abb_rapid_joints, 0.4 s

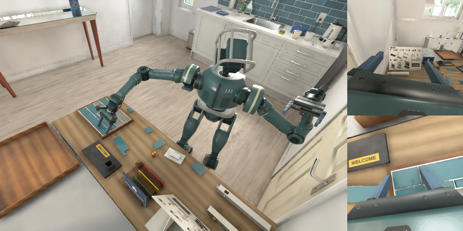R joints 64 76 -70 79 -110 50 25, 552 -567 39, 56 -17 -81, -28 -96 1, 78. L joints 20 66 59 129 -85 84 5, 323 380 455, 95 -32 -7, -32 -93 -18, 110. Torso joints 265. Base. Camera 1057 99 936, -66 -26 -70, -45 89 9
T_ROB_R: MoveAbsJ [63.6,75.9,-69.9,79.3,-109.7,49.9,24.5], vmax, fine, tool0;
T_ROB_R: g_MoveTo 78.1;
T_ROB_L: MoveAbsJ [20.1,65.9,58.9,129.2,-85.3,83.9,5.0], vmax, fine, tool0;
T_ROB_L: g_MoveTo 110.0;
Set_torso [265.1];
Set_base [0.0,0.0,0.0];

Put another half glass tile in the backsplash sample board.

T_ROB_R: MoveAbsJ [64.2,78.5,-68.7,85.3,-107.1,51.5,20.7], vmax, fine, tool0;
T_ROB_R: g_MoveTo 89.1;
Set_base [0.0,0.1,0.0];
